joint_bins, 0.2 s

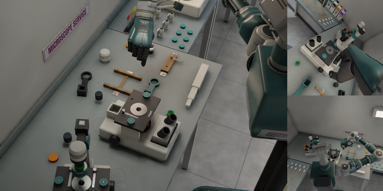R joints 94 71 -83 112 124 -72 -47, 435 -178 238, 1 5 -100, 7 100 5, 13, tips 15 27 124, 15 66 126, 7 43 74, -10 40 66, -21 39 59. Torso joints 639. Base. Camera 385 862 1186, 3 -68 -73, -99 -9 5

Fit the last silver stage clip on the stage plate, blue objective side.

120 150 132 125 135 116 103 35 128 128 128 128 128 128 128 128 128 128 128 128 128 128 128 128 128 128 128
